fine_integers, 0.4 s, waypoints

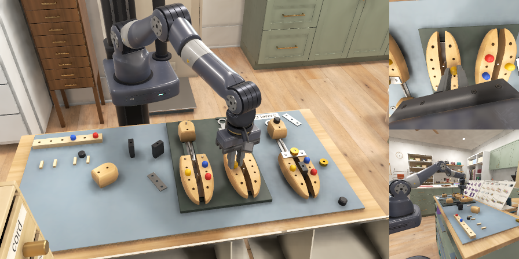R 693 177 83, 0 0 -100, 9 -100 0, 16. Base. Camera 1285 -153 766, -72 25 -64, 32 95 1
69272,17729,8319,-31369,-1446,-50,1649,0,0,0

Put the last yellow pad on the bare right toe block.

69311,17726,7269,-31370,-1446,-52,1052,-4,9,-1
